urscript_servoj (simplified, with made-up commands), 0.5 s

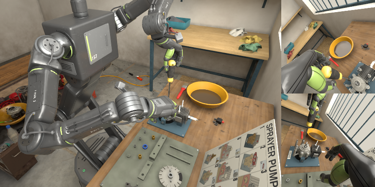R joints 44 46 -33 103 92 -69 -21, 478 -141 1012, -3 33 -95, 49 83 27, 46, tips 15 16 124, 23 77 125, 6 77 125, -10 40 66, -21 39 59. L joints 124 10 -112 101 104 -104 149, 426 75 1102, -1 0 -100, -36 -93 0, 47, tips 15 -16 124, 21 -77 125, 4 -78 126, -12 -78 122, -28 -80 109. Torso joints 450. Base. Camera 651 -596 1476, -40 70 -60, 87 48 -2
right: servoj([0.7661, 0.8017, -0.5731, 1.8011, 1.6047, -1.1958, -0.3640])
right: rq_move(134)
right: set_thumb([0.015, 0.016, 0.124])
right: set_index([0.023, 0.077, 0.125])
right: set_middle([0.006, 0.077, 0.125])
right: set_ring([-0.010, 0.040, 0.066])
right: set_little([-0.021, 0.039, 0.059])
left: servoj([2.1718, 0.1789, -1.9475, 1.7680, 1.8079, -1.8076, 2.6006])
left: rq_move(131)
left: set_thumb([0.015, -0.016, 0.124])
left: set_index([0.021, -0.077, 0.125])
left: set_middle([0.004, -0.078, 0.126])
left: set_ring([-0.012, -0.078, 0.122])
left: set_little([-0.028, -0.080, 0.109])
set_torso([0.450])
set_base([0.000, 0.000, 0.0000])

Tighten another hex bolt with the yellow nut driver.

right: servoj([0.7663, 0.8014, -0.5731, 1.8030, 1.6042, -1.1953, -0.3622])
left: servoj([2.2007, 0.0647, -2.0891, 1.5275, 2.1234, -1.8513, 2.9036])
left: rq_move(130)
left: set_thumb([0.015, -0.015, 0.124])
left: set_index([0.021, -0.078, 0.125])
set_base([0.000, 0.000, -0.0002])
